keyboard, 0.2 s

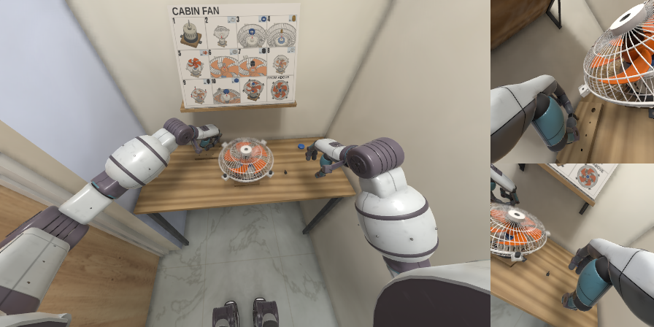R 273 503 395, 0 99 13, -10 -13 99, 58, tips 22 19 153, 34 97 155, 9 97 155. L -167 606 616, -2 97 26, -64 19 -75, 3, tips 24 -39 133, 28 -68 135, 9 -56 79. Base. Head -5 51. Camera 732, 0 78 63, 100 0 0

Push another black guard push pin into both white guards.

L> d21 r34 s13 q1 x3
